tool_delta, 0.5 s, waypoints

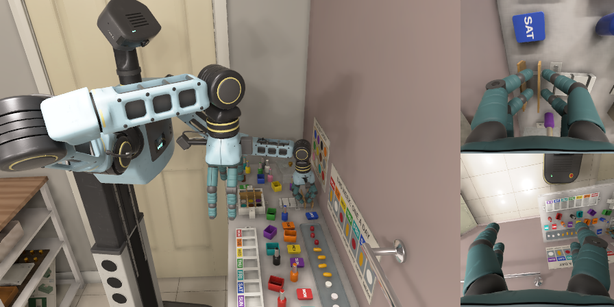R -25 375 546, 0 100 0, 14 0 99, 112, tips 19 -66 131, 19 66 131, -19 66 131, -19 -66 131. L 263 791 1087, 9 100 0, -100 9 1, 12, tips 18 14 131, 19 -14 131, -19 -14 131, -19 14 131. Base. Camera 831, -2 46 89, 100 5 0

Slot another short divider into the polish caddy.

R499500500 L501500500490500500499t500500500i500500500m500499500r500500500 B500500500
